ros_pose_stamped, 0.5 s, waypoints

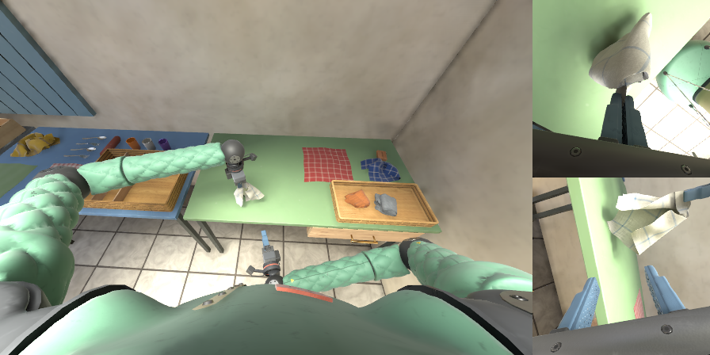R 411 10 869, 96 21 -17, 16 4 99, 56. L 608 125 1000, 0 0 -100, -93 -37 0, 2. Base. Head 0 52. Camera 137 1 1667, 61 0 -79, 0 -100 0
right_pose: {position: {x: 0.4111, y: 0.0098, z: 0.8690}, orientation: {x: 0.477, y: 0.597, z: 0.503, w: 0.404}}
right_gripper: {position: 0.0564}
left_pose: {position: {x: 0.6083, y: 0.1250, z: 0.9999}, orientation: {x: -0.827, y: 0.562, z: 0.001, w: 0.001}}
left_gripper: {position: 0.0021}
base: {forward: 0.0000, left: 0.0000, turn_left: 0.000}
head: {pan: 0.001, tilt: 0.908}

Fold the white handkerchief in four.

right_pose: {position: {x: 0.4138, y: 0.0097, z: 0.8971}, orientation: {x: 0.473, y: 0.591, z: 0.510, w: 0.410}}
left_pose: {position: {x: 0.5791, y: 0.1242, z: 1.0624}, orientation: {x: -0.831, y: 0.557, z: 0.001, w: -0.002}}
left_gripper: {position: 0.0000}
base: {forward: -0.0006, left: 0.0003, turn_left: 0.000}
head: {pan: 0.003, tilt: 0.908}
